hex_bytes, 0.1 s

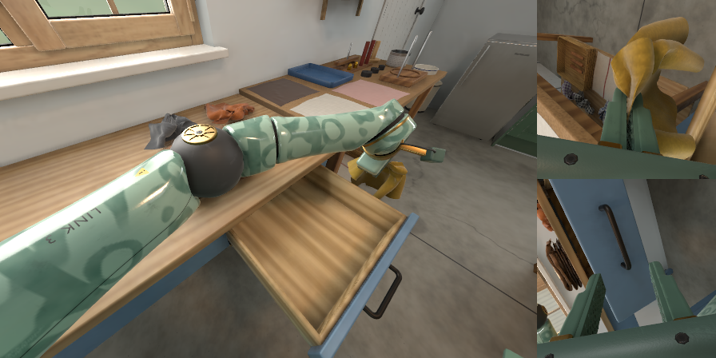R 356 386 -21, -59 44 67, 22 89 -39, 45. L 304 312 364, 53 73 42, -56 68 -47, 3. Base. Head 6 46. Camera 1129, 0 72 70, 100 0 0

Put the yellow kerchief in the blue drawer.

8008008008008008009807F785F810800800800FFF800800800800800
